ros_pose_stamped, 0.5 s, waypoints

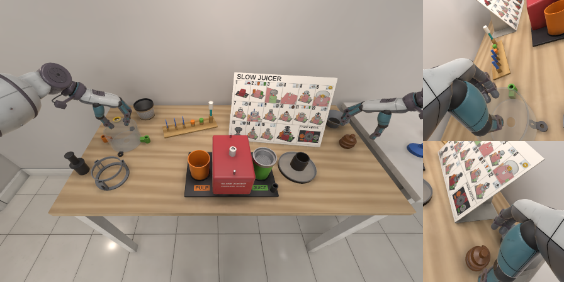R 760 -626 106, 0 2 -100, 77 64 1, 95, tips 21 0 153, 34 115 155, 9 116 155. L 777 397 121, -1 -1 -100, -49 87 -1, 37, tips 21 -29 153, 34 -86 155, 9 -86 154. Base. Head 0 48. Camera 203 0 642, 67 0 -74, 0 -100 0
right_pose: {position: {x: 0.7602, y: -0.6264, z: 0.1059}, orientation: {x: -0.423, y: -0.906, z: -0.006, w: 0.005}}
right_gripper: {position: 0.0952}
right_thumb: {thumb_x: 0.0211, thumb_y: 0.0001, thumb_z: 0.1533}
right_index: {index_x: 0.0342, index_y: 0.1155, index_z: 0.1548}
right_middle: {middle_x: 0.0089, middle_y: 0.1159, middle_z: 0.1547}
left_pose: {position: {x: 0.7771, y: 0.3966, z: 0.1214}, orientation: {x: 0.255, y: -0.967, z: 0.004, w: 0.004}}
left_gripper: {position: 0.0369}
left_thumb: {thumb_x: 0.0211, thumb_y: -0.0289, thumb_z: 0.1533}
left_index: {index_x: 0.0336, index_y: -0.0862, index_z: 0.1549}
left_middle: {middle_x: 0.0088, middle_y: -0.0863, middle_z: 0.1542}
base: {forward: 0.0000, left: 0.0000, turn_left: 0.000}
head: {pan: -0.001, tilt: 0.837}

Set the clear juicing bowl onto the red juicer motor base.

right_pose: {position: {x: 0.7597, y: -0.6263, z: 0.1062}, orientation: {x: -0.424, y: -0.905, z: -0.005, w: 0.004}}
right_gripper: {position: 0.0953}
right_thumb: {thumb_x: 0.0209, thumb_y: 0.0002, thumb_z: 0.1533}
right_index: {index_x: 0.0342, index_y: 0.1151, index_z: 0.1548}
right_middle: {middle_x: 0.0089, middle_y: 0.1163, middle_z: 0.1547}
left_pose: {position: {x: 0.7791, y: 0.4008, z: 0.1214}, orientation: {x: 0.256, y: -0.967, z: 0.001, w: 0.002}}
left_gripper: {position: 0.0403}
left_thumb: {thumb_x: 0.0210, thumb_y: -0.0250, thumb_z: 0.1543}
left_index: {index_x: 0.0336, index_y: -0.0927, index_z: 0.1549}
left_middle: {middle_x: 0.0088, middle_y: -0.0887, middle_z: 0.1547}
base: {forward: -0.0002, left: 0.0001, turn_left: 0.000}
head: {pan: 0.000, tilt: 0.836}
